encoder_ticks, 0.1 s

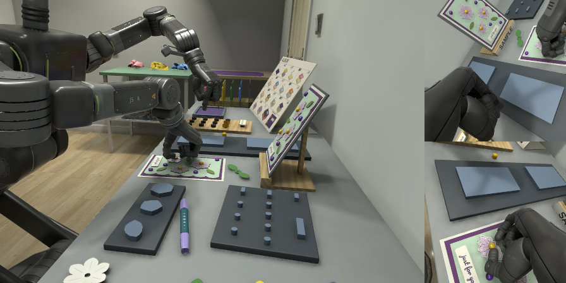R joints 94 43 -91 111 83 -55 27, 458 -60 7, -24 6 -97, 68 72 -12, 6, tips 18 32 106, 18 62 108, 7 43 74, -10 40 66, -22 40 59. L joints 136 47 -124 116 88 -42 35, 503 138 113, 0 -1 -100, -82 57 0, 0, tips 21 -44 80, 18 -46 124, 7 -44 75, -10 -40 66, -22 -39 60. Torso joints 180. Base. Camera 644 -815 325, -11 94 -32, 99 13 3
3114,2535,1012,3306,2988,1426,2350,6,18,32,106,18,62,108,7,43,74,-10,40,66,-22,40,59,3592,2583,635,3363,3050,1571,2451,0,21,-44,80,18,-46,124,7,-44,75,-10,-40,66,-22,-39,60,180,0,0,2048

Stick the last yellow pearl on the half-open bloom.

3114,2533,1012,3305,2987,1426,2351,6,18,31,106,18,62,108,7,43,74,-10,40,66,-21,40,59,3591,2583,635,3363,3050,1571,2451,0,21,-45,81,17,-48,124,7,-44,75,-10,-40,66,-22,-38,60,180,0,0,2048
